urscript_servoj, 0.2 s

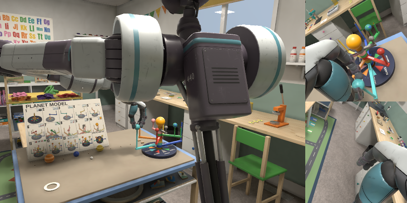R joints 98 54 -62 82 -117 70 -155, 884 -410 351, 0 0 -100, 100 0 0, 119, tips 21 -14 152, 30 130 154, 6 130 155. L joints 111 55 -106 131 63 -43 25, 524 63 189, -1 0 -100, -50 87 1, 17, tips 21 -37 153, 34 -75 155, 8 -74 154. Torso joints 484. Camera -546 316 536, 94 -29 -20, -29 -96 3
servoj([1.7079, 0.9356, -1.0819, 1.4255, -2.0337, 1.2298, -2.7032]) # right
rq_move(0) # right
set_thumb([0.021, -0.014, 0.152]) # right
set_index([0.030, 0.130, 0.154]) # right
set_middle([0.006, 0.130, 0.155]) # right
servoj([1.9429, 0.9659, -1.8541, 2.2922, 1.1042, -0.7529, 0.4394]) # left
rq_move(219) # left
set_thumb([0.021, -0.037, 0.153]) # left
set_index([0.034, -0.075, 0.155]) # left
set_middle([0.008, -0.074, 0.154]) # left
set_torso([0.484])

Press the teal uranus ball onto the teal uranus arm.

servoj([1.9432, 0.9658, -1.8515, 2.2939, 1.1059, -0.7572, 0.4392]) # left
rq_move(251) # left
set_thumb([0.023, -0.053, 0.149]) # left
set_index([0.033, -0.068, 0.152]) # left
set_middle([0.008, -0.068, 0.151]) # left
